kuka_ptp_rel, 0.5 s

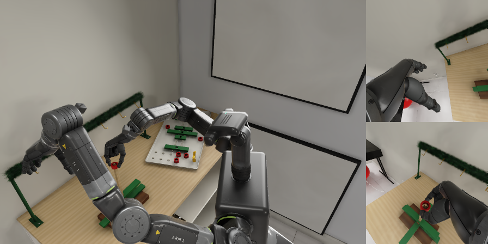R joints 112 32 -76 98 79 -77 80, 537 -24 288, 0 43 -90, 100 -3 -2, 14, tips 15 27 124, 15 66 125, 7 45 63, -10 43 56, -22 42 51. L joints 125 15 -47 43 53 -110 18, 594 203 479, 0 0 -100, -100 0 0, 96, tips 15 12 123, 21 -106 124, 4 -106 125, -13 -107 122, -28 -104 102. Torso joints 215. Base. Camera 90 654 1031, 18 -79 -58, -98 -21 -2

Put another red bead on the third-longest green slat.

R: PTP_REL {A1 -2.89, A2 1.50, A3 -2.65, A4 3.47, A5 -3.28, A6 3.35, A7 2.34}
R: GRIP(0.0)
L: PTP_REL {A1 -0.21, A2 0.07, A3 0.00, A4 0.19, A5 0.01, A6 0.03, A7 0.08}
SET_torso({t1 0.8})
